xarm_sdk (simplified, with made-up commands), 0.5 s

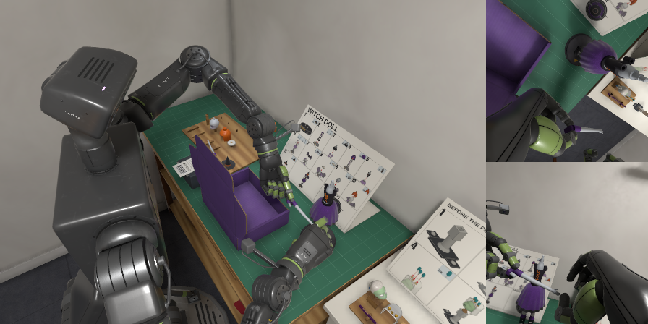R 463 -160 277, 53 58 -62, 73 6 68, 11, tips 18 28 107, 18 65 108, 7 44 74, -10 40 66, -22 39 60. L 455 -45 277, 4 -96 -26, -7 -27 96, 1, tips 15 -34 124, 17 -55 125, 7 -45 64, -10 -42 57, -21 -41 52. Base. Camera 142 -552 954, 24 70 -68, 94 -33 -1
right.set_servo_cartesian([462.9, -160.3, 276.6, 132.6, -22.8, 117.8])
right.set_gripper_position(98)
right.move_thumb(17.8, 28.5, 106.5)
right.move_index(17.7, 65.1, 107.9)
right.move_middle(6.6, 43.9, 74.0)
right.move_ring(-10.1, 40.1, 65.8)
right.move_little(-21.6, 38.7, 59.6)
left.set_servo_cartesian([455.0, -45.0, 276.6, 105.4, -4.3, 1.1])
left.set_gripper_position(13)
left.move_thumb(15.1, -33.7, 124.2)
left.move_index(16.6, -55.5, 125.4)
left.move_middle(6.6, -44.8, 64.2)
left.move_ring(-10.3, -42.4, 57.3)
left.move_little(-21.5, -40.8, 52.2)
base.move(0.0, 0.0, 0.0)

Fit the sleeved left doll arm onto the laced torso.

right.set_servo_cartesian([462.7, -160.9, 276.5, 132.6, -22.8, 117.8])
right.set_gripper_position(96)
right.move_thumb(17.7, 28.4, 106.5)
right.move_index(17.7, 64.9, 107.9)
right.move_middle(6.6, 43.2, 73.3)
right.move_ring(-10.2, 40.1, 65.7)
right.move_little(-21.3, 38.7, 59.7)
left.set_servo_cartesian([462.0, -46.2, 314.8, 120.6, -11.6, -13.8])
left.set_gripper_position(0)
left.move_thumb(16.0, -41.2, 122.2)
left.move_index(17.6, -48.5, 123.1)
left.move_ring(-10.5, -42.6, 57.1)
left.move_little(-21.1, -40.8, 52.1)
base.move(-0.1, 0.2, 0.0)
